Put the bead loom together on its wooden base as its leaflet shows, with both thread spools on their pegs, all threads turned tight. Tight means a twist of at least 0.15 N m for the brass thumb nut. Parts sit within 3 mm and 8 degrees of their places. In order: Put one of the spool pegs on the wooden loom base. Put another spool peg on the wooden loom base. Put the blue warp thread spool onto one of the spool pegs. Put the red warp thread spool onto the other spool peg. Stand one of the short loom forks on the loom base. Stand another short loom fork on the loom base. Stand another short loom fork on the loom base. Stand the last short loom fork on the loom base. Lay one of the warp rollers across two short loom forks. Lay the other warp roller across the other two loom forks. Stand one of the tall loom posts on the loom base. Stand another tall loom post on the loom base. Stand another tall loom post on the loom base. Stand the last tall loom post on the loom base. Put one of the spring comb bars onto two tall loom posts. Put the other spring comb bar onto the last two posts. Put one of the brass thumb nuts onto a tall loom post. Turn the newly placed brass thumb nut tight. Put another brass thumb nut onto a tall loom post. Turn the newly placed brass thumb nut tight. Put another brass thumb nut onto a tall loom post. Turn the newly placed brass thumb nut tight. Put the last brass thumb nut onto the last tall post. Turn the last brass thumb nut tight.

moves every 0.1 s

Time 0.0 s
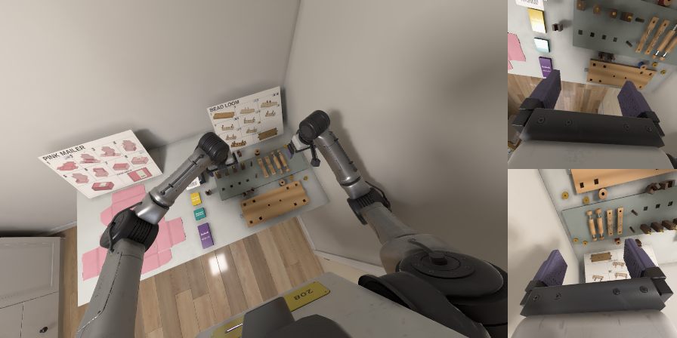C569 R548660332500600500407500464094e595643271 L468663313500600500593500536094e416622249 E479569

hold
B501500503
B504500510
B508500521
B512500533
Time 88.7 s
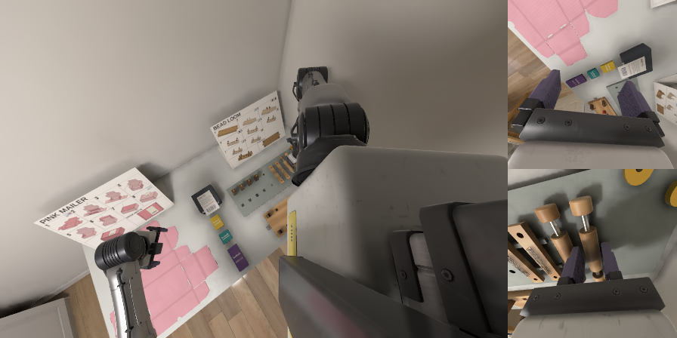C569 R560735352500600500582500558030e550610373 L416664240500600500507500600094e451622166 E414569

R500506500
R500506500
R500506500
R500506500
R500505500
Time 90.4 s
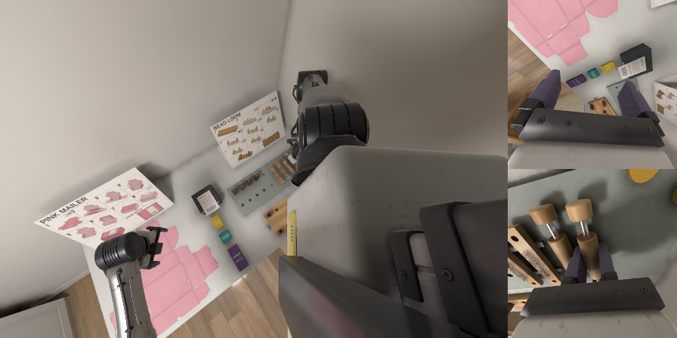C569 R560736352500600500582500557022e550612372 L416664240500600500507500600094e451622166 E414569

R513466485
R523466470
R533472456e509494501
R538480449
R540485446
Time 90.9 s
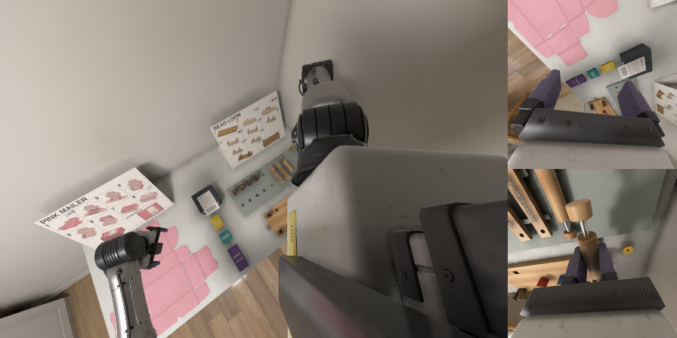C569 R576725332500600500583500556022e555610373 L417667239500600500507500600094e452626166 E414569

R541486445
R540488447
R537493451
R526507465
R514520481
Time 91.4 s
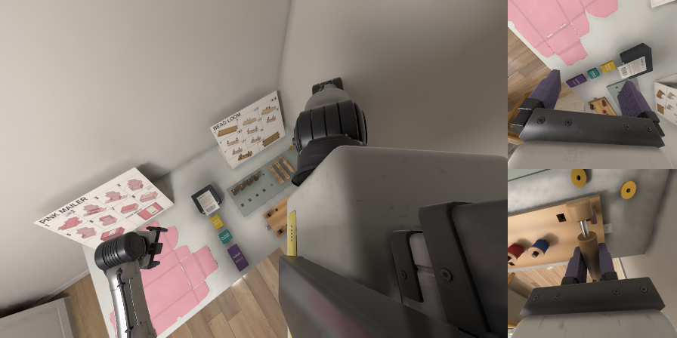C569 R592720310500600500582500557022e566616364 L416664240500600500507500600094e451622166 E414569

R504521494
R501513499
R500507501
R499505500
R500503499
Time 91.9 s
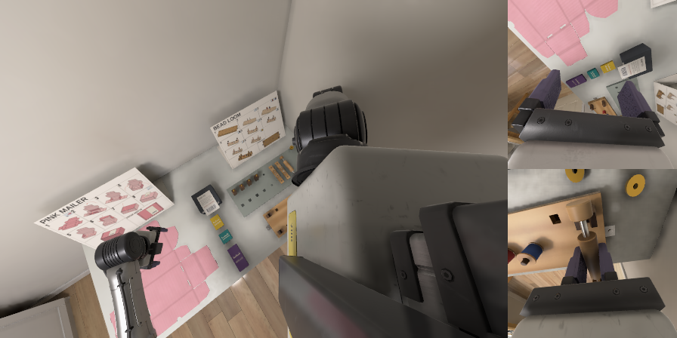C569 R594729308500600500583500556022e569624359 L417667239500600500507500600094e452626166 E414569

R500502500
hold
hold
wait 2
R500502500500499500500
R501505500
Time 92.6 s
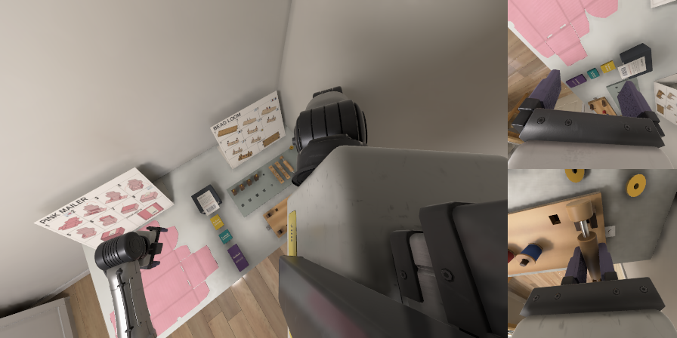C569 R593727310500600500582500557022e567621360 L416664240500600500507500600094e451622166 E414569

R501506500
R500506500
R500505500
R500506500
R500506500
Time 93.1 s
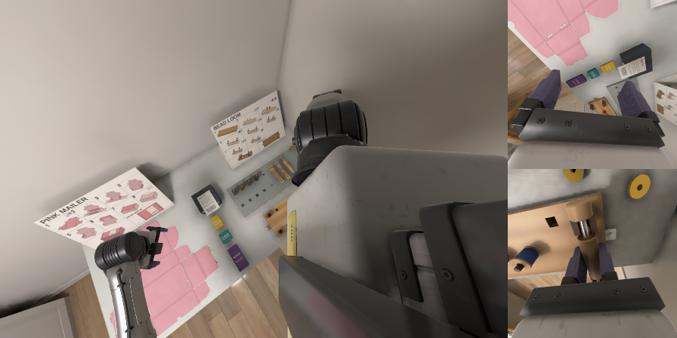C569 R593730310500600500582500558022e567623358 L416664240500600500507500600094e451622166 E414569

R500506500
R500506500
R501505500
R500505500
R500505500
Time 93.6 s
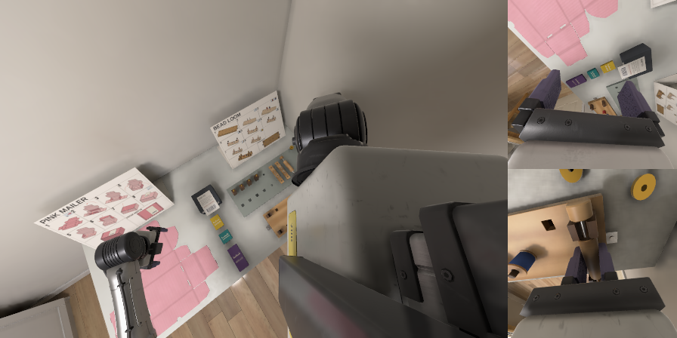C569 R593733310500600500582500558022e568625357 L416664240500600500507500600094e451622166 E414569

hold
R500502500
hold
hold
R500500500
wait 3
R500500500500500500510
hold
hold
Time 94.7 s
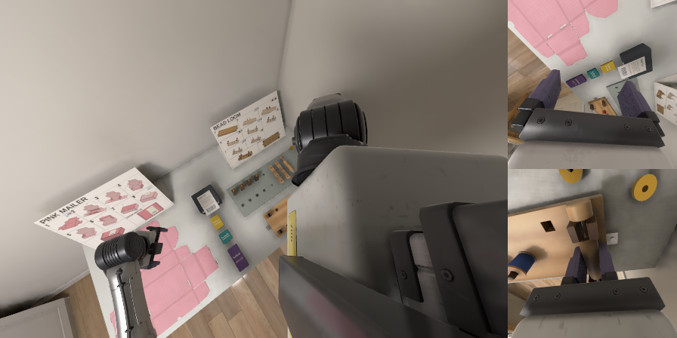C569 R593733310500600500582500558022e568625356 L416664240500600500507500600094e451622166 E414569

hold
R500499500
R500492500
R499483501500500500504
R494472506
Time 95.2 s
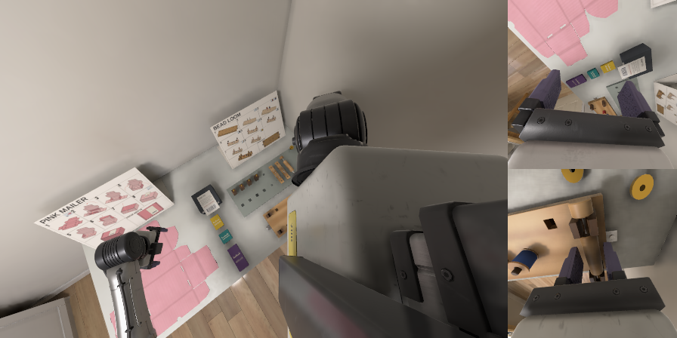C569 R593730310500600500582500557036e567623358 L416664240500600500507500600094e451622166 E414569

R486465513
R473474525
R462488535
R454499541
R453501542
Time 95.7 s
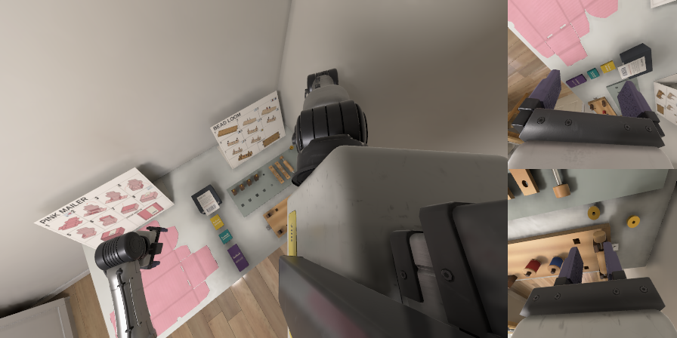C569 R578720323500600500582500558036e558610371 L416664240500600500507500600094e451622166 E414569

R454501542
R455501541
R457504539
R461510536
R474517524
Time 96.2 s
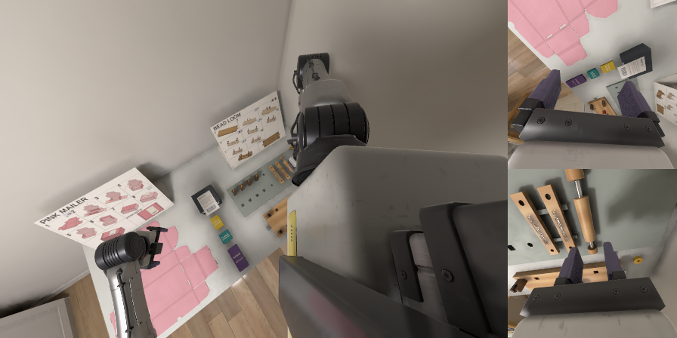C569 R557725342500600500582500557036e549605376 L417667239500600500507500600094e452626166 E414569

R486523512
R496520502
R499514500
R501507501
R501505500
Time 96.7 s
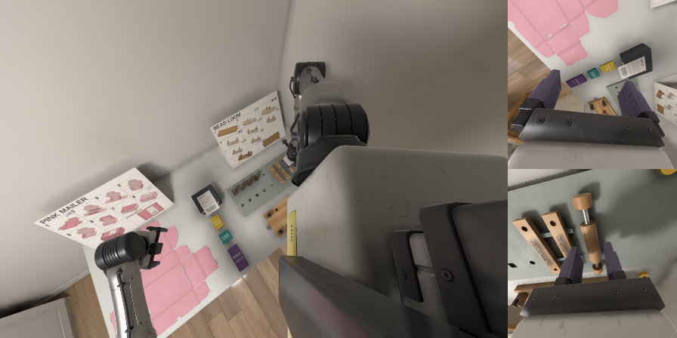C569 R554734345500600500582500557036e548611374 L417667239500600500507500600094e452626166 E414569

R500503500
R500502501
hold
hold
hold
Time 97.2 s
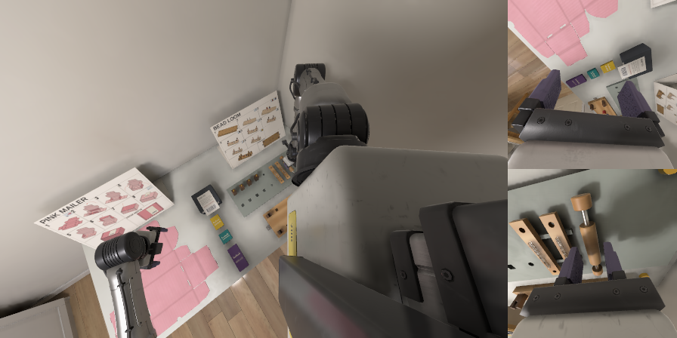C569 R552731347500600500582500558036e547608374 L416664240500600500507500600094e451622166 E414569

R500509499
R500517500
R499517499
R500511500
R500507500
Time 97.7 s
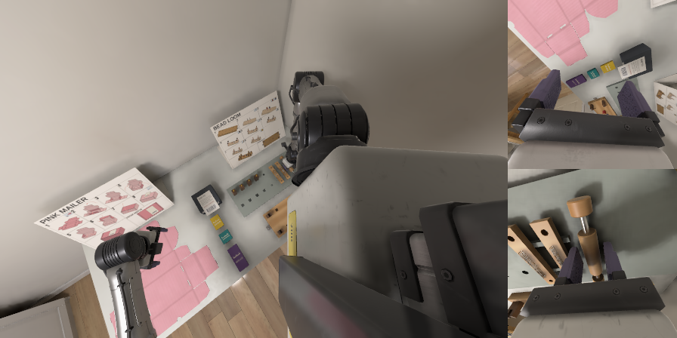C569 R552738346500600500582500558036e547613372 L416664240500600500507500600094e451622166 E414569

R500505500500501499464
R500503500
R500502500500500500500
hold
R500501500
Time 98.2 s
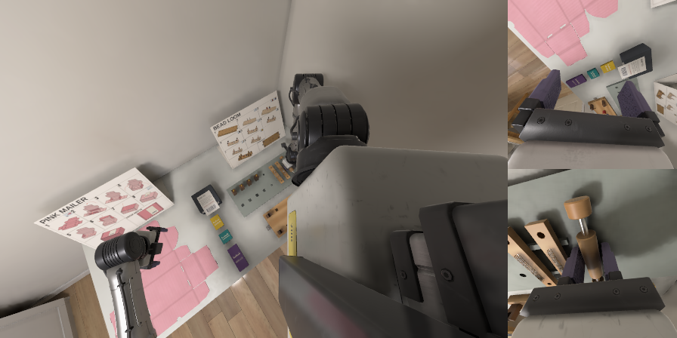C569 R552739346500600500582500557025e547615371 L416664240500600500507500600094e451622166 E414569

hold
hold
hold
hold
R499489498500502500500
R498478494500507500500
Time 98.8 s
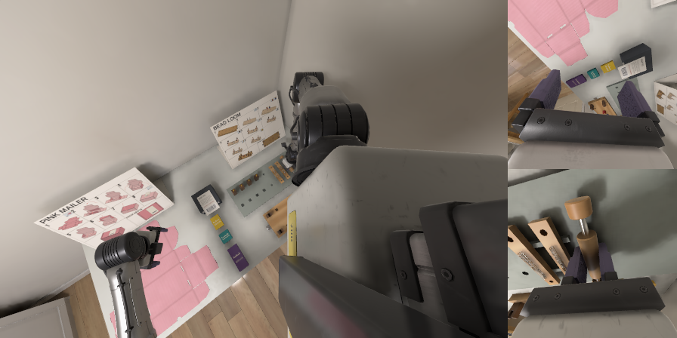C569 R552736346500600500583500555022e547614371 L416664240500600500507500600094e451622167 E414569

R494473481500522500500
R490476465500538500500e503492504
R486483453500548500500
R485489451500552500500
R486491450500554500500
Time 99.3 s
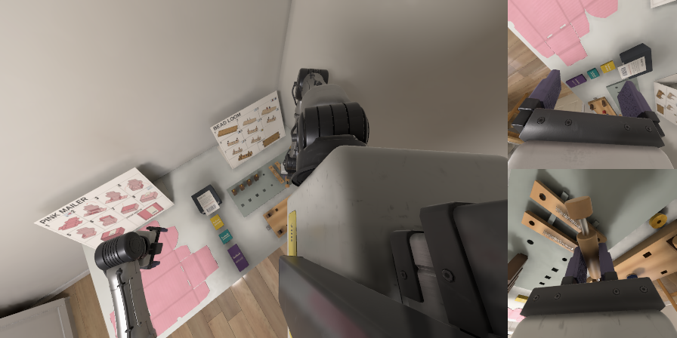C569 R546726326500600500599500485022e550611372 L416664240500600500507500600094e451622166 E414569

R485491450500554500500
R485491450500553500500
R485492450500554501500
R485492450500554501500
R485491450500554500500e526527467
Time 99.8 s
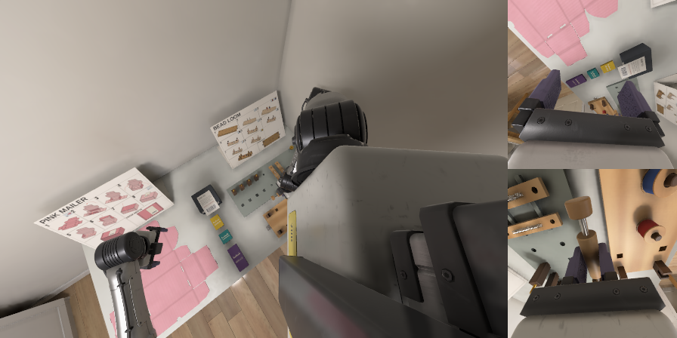C569 R539722301500600500544500410022e561623361 L416664240500600500507500600094e451622166 E414569

R484491449500554500500e527528461
R485491450500554500500
R485491450500554501500
R486492451500553501500
R485494451500553500500e530522432
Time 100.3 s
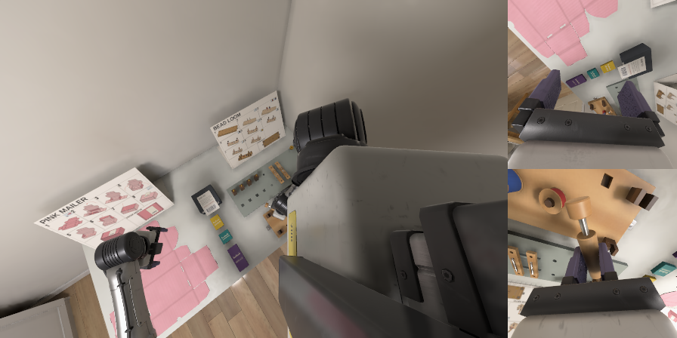C569 R531718275500600500451500413022e577636336 L416664240500600500507500600094e451622166 E414569

R486499455500549500500e523518432
R490511467500535500500
R495521481500520500500
R498520494500508500500
R499513499
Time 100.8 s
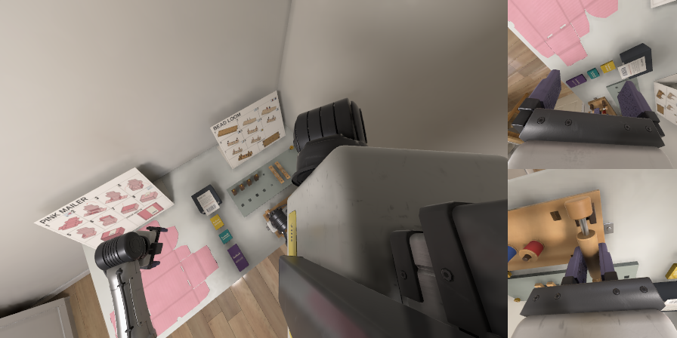C569 R528728262501600500418500443022e584647311 L417667239500600500507500600094e452626166 E414569

R500507500
R500505500
R500503500
R500502500
hold
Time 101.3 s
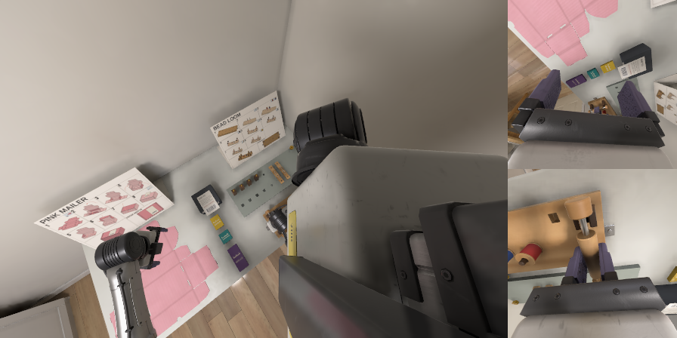C569 R529730262500600500418500443022e584647310 L417667239500600500507500600094e452626166 E414569

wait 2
R500500500
R500502500
R500505501
R500506501
R500506500
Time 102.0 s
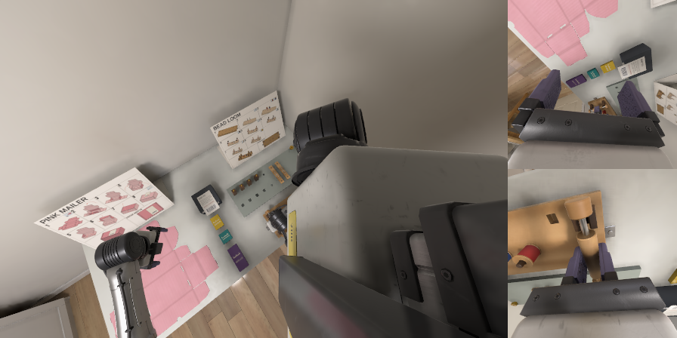C569 R528731262500600500418500443022e583648310 L417667239500600500507500600094e452626166 E414569

R500505500
R500506500
R501506500
R500506500
R500505500
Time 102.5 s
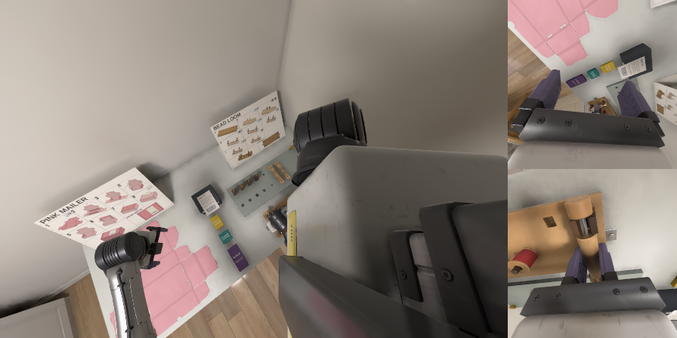C569 R529735262500600500418500443022e582648309 L417667239500600500507500600094e452626166 E414569

R500506500
R500506500
R500505500
hold
R500502500500500500500
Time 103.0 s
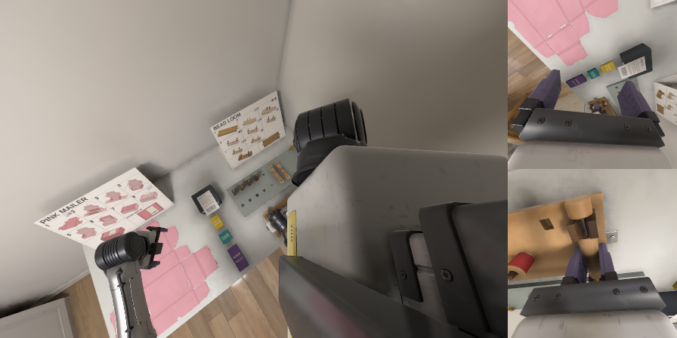C569 R528737262500600500418500443022e581649308 L417668239500600500507500600094e452626166 E414569

hold
hold
R500500500
hold
hold
hold
R500500500500500500510
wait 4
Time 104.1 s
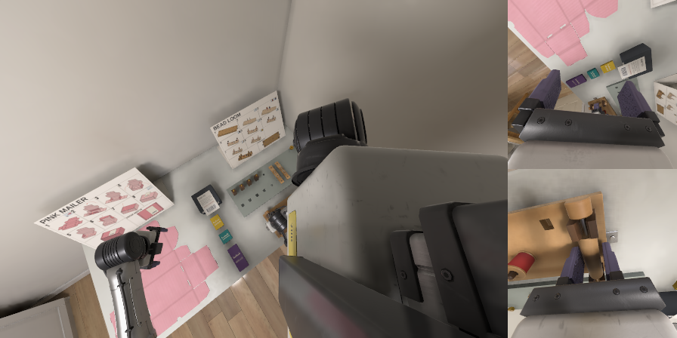C569 R528737262500600500418500443032e582649308 L417667239500600500507500600094e452626166 E414569

hold
R500499500
R500491500
R499480501500500500503
R493468506
R484462512
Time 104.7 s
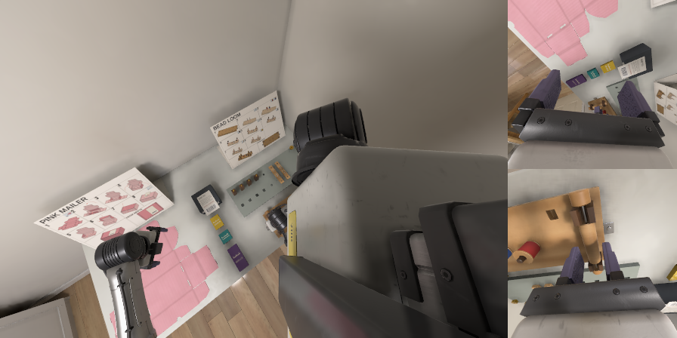C569 R526724265500600500418500442035e582644311 L416664240500600500507500600094e451622166 E414569

R469468523e490500520
R458478532e478506524
R450485537e470509524
R450486537e469508522
R451486537e468507521
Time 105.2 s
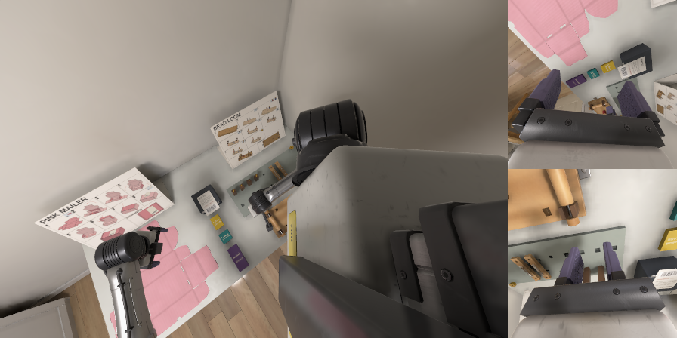C569 R505717280500600500418500443035e574649321 L417667239500600500507500600094e452626166 E414569

R450486538e466506521
R450487538e465505520
R451487537e464503518
R453491536e465502516
R457496532e467502513
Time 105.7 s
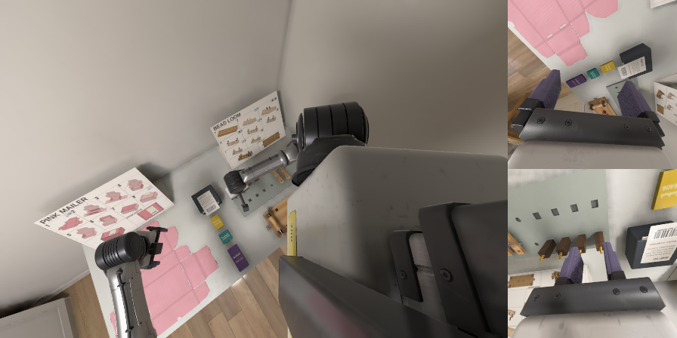C569 R480711299500600500418500443035e556652331 L417667239500600500507500600094e452626166 E414569

R471509522
R485520511
R496520503
R499513501
R500507500
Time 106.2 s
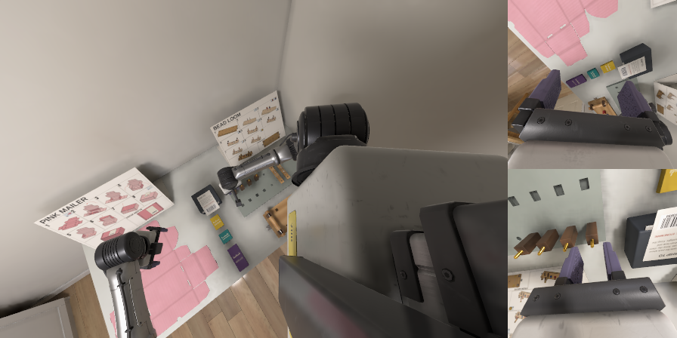C569 R473714305500600500418500442035e547649332 L416664240500600500507500600094e451622166 E414569

R501505500
R500504499
hold
R500501500
hold
hold
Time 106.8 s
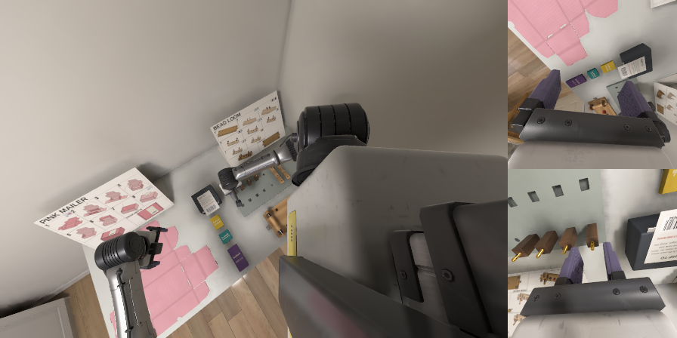C569 R473716304500600500418500442035e547650332 L416664240500600500507500600094e451622166 E414569

R500510500
R500520499
R500527499
R500526499
R500520500
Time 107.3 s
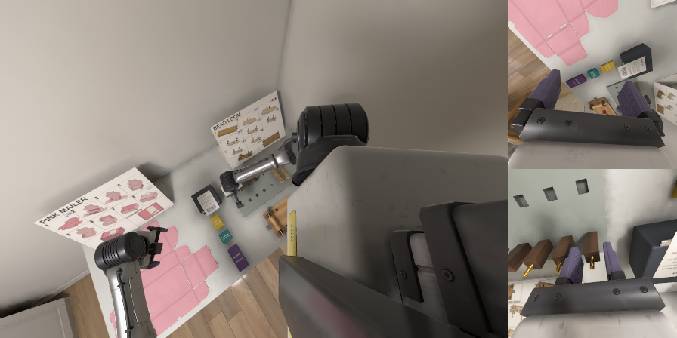C569 R473726304500600500418500442035e546651329 L416664240500600500507500600094e451622166 E414569

R500512500
R500507500
R500505500500500500465
R500504500
hold
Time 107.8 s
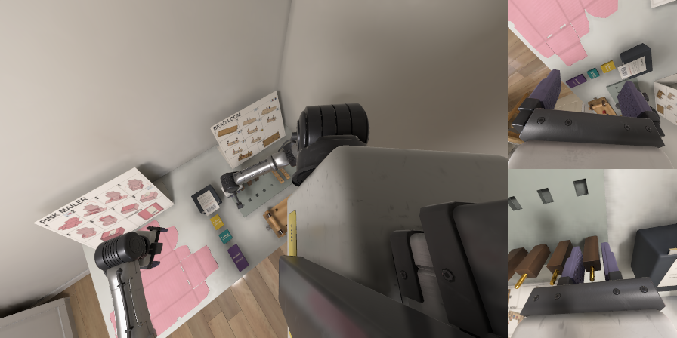C569 R473730304500600500418500442025e545652327 L416664240500600500507500600094e451622166 E414569

hold
hold
hold
hold
R501489500
R502477499
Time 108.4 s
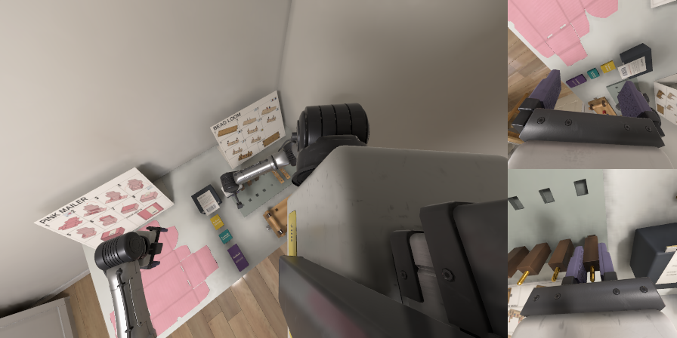C569 R473727304500600500418500442021e545652328 L416664240500600500507500600094e451622166 E414569

R509463495
R519458489e521491512
R534466480e530490507
R547479472e538490498
R555492467e543491491
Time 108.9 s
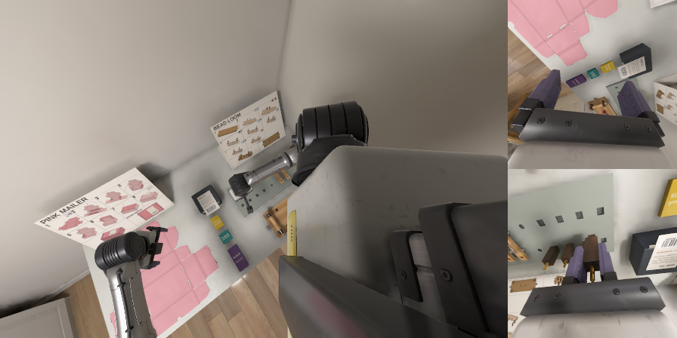C569 R490715294500600500418500443021e559651330 L417667239500600500507500600094e452626166 E414569

R558498466e544490488
R557500466e543489486
R557500465e541487485
R557500465e540485484
R556500466e539483483
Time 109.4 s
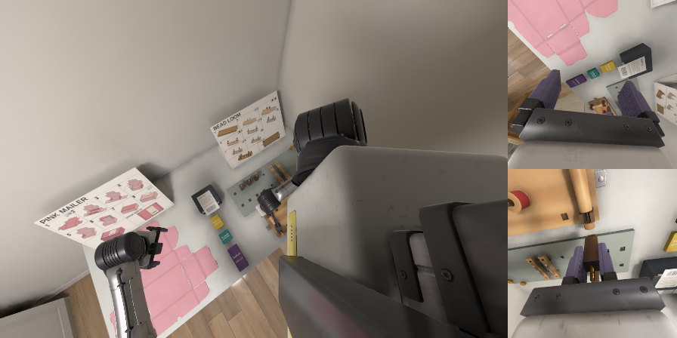C569 R518711278500600500418500442021e579641324 L416664240500600500507500600094e451622166 E414569

R556500466e538482482
R556502467e535481481
R553507469e530482481
R547514472500501500500e523486481
R531522481e510496486
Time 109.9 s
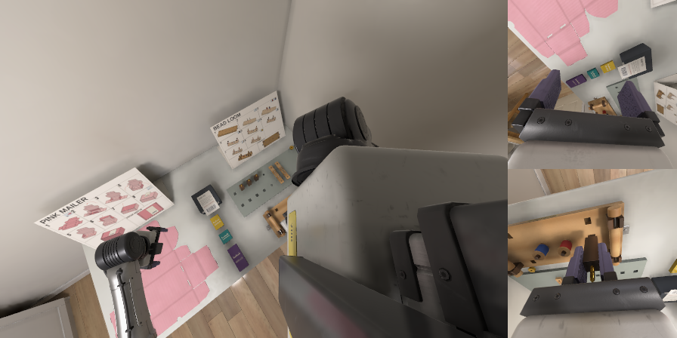C569 R545719261500600500417500444021e597636312 L417668239500600500507500600094e452626166 E414569

R515526491
R503521498
R500513500
R500507500
R500505501
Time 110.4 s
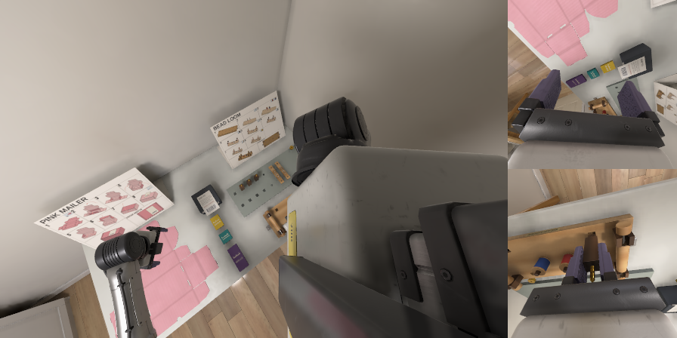C569 R547727260500600500417500444021e596638309 L417667239500600500507500600094e452626166 E414569

R500503500
R500502500
R500501500
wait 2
R500501500
R500504501
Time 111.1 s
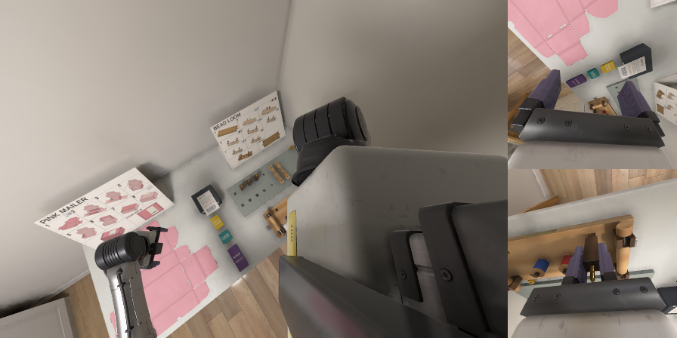C569 R547728260500600500417500444021e596638309 L417667239500600500507500600094e452626166 E414569

R500506501
R500506500500500501500
R500506500
R500506500
R499506500
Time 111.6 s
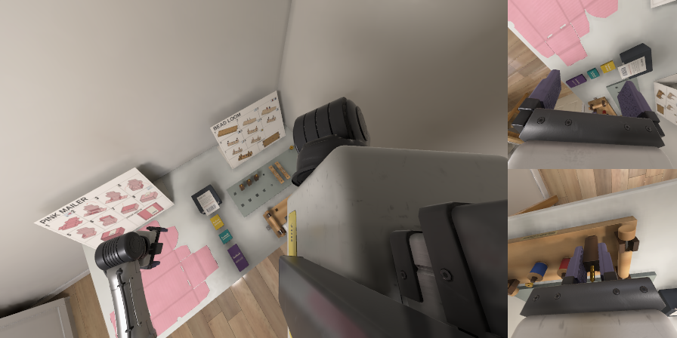C569 R547731260499600500417500443021e595639308 L417667239500600500507500600094e452626166 E414569

R500506500
R500506500
hold
hold
R500500500
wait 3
R500500500500500500510
hold
hold
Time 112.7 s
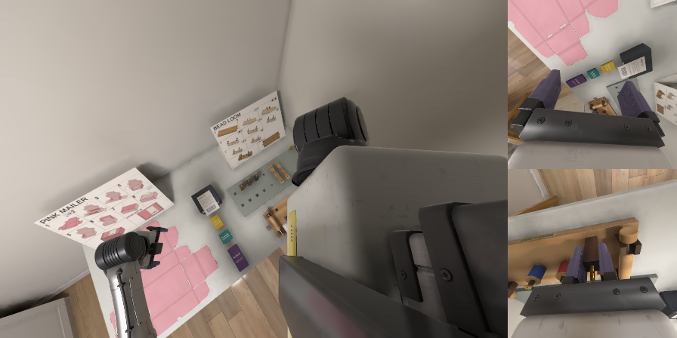C569 R547732260499600500417500444021e594640308 L417667239500600500507500600094e452626166 E414569

hold
hold
hold
hold
R500493500
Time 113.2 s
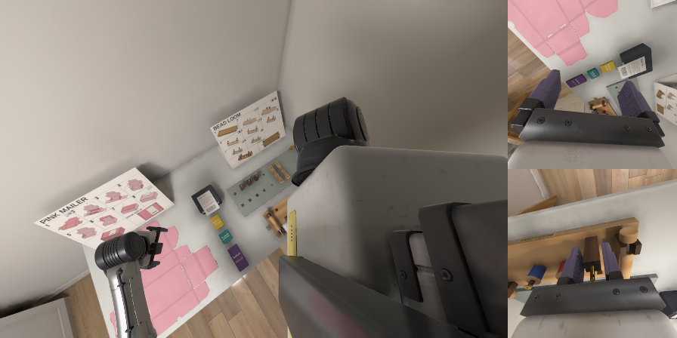C569 R547733260499600500417500444031e594640308 L417667239500600500507500600094e452626166 E414569

R500482500
R499467501
R497455503500500500504e512485511
R484457513
R468470526
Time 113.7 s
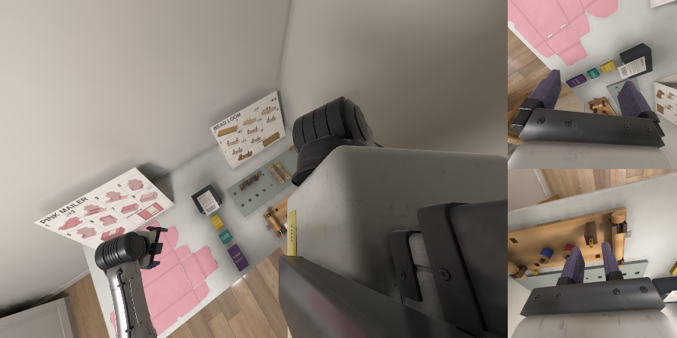C569 R545716262500600500417500444031e599635312 L417668239500600500507500600094e452626166 E414569

R453483537
R449492540e471514528
R448496541e466515528
R448497542e465514527
R449496541e465512525
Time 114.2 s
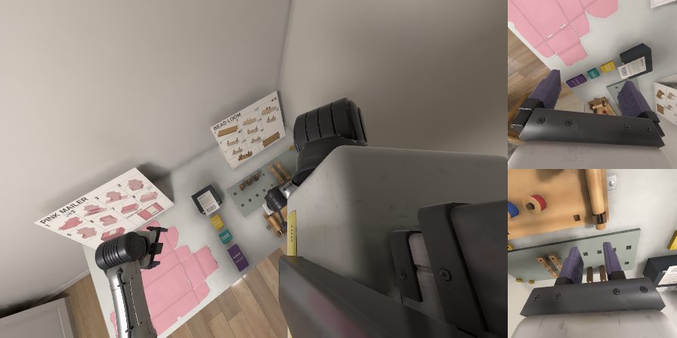C569 R520711282499600500417500444035e585641326 L417668239500600500507500600094e452626166 E414569

R449496541
R449496541
R449497541
R451499540
R453503538
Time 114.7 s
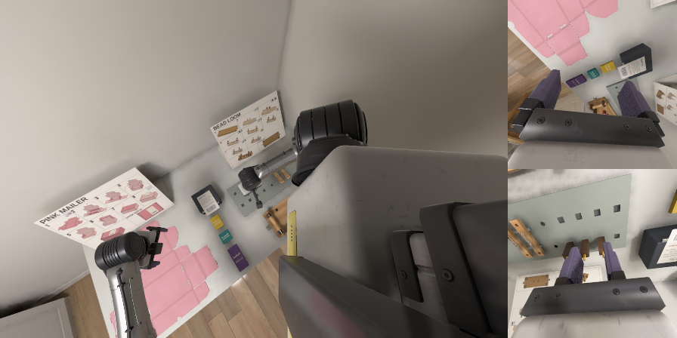C569 R493706303499600500418500443035e565641338 L416664240500600500507500600094e451622166 E414569

R465512528500501499500
R480522516
R494523505500500500500
R499516501
R500508500
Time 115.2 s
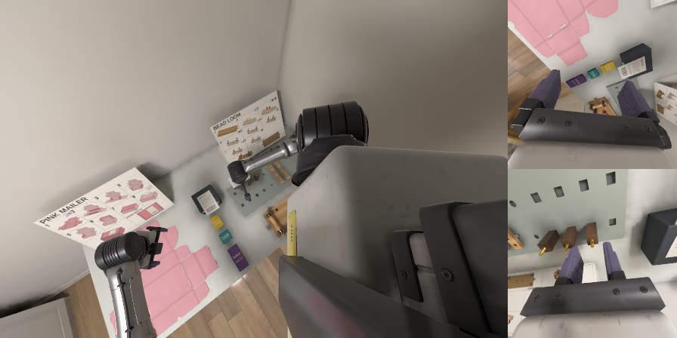C569 R483714311500600500417500444035e556644338 L416664240500600500507500600094e451622166 E414569

R500505500
R500504500
R500503500
hold
hold
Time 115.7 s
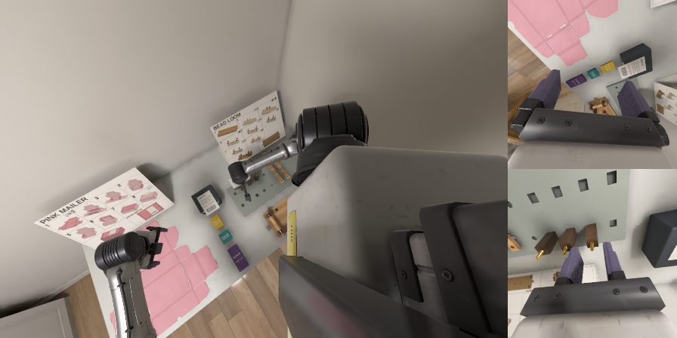C569 R483716311500600500417500444035e556645338 L416664240500600500507500600094e451622166 E414569

R500510499500499500500
R501520499500498500500e495502497
R501526499
R500525501
R500520500
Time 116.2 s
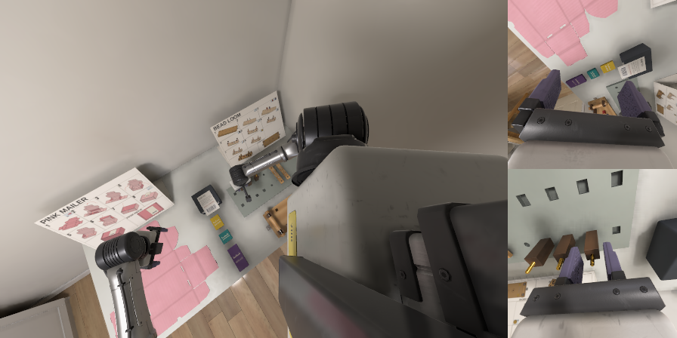C569 R484729311500600500418500443035e556650334 L417668239500600500507500600094e452626166 E414569

R500513499
R500507500
R500505501500500500465
R500503500
R500502500
